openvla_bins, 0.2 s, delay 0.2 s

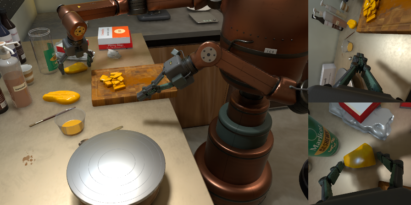R -376 -167 1233, -23 53 81, 82 -34 46, 120. L -41 -25 892, -80 48 35, 59 57 57, 0. Camera 1526, 0 -80 -60

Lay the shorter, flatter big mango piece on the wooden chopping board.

128 128 128 128 128 128 177 128 128 128 128 128 128 1
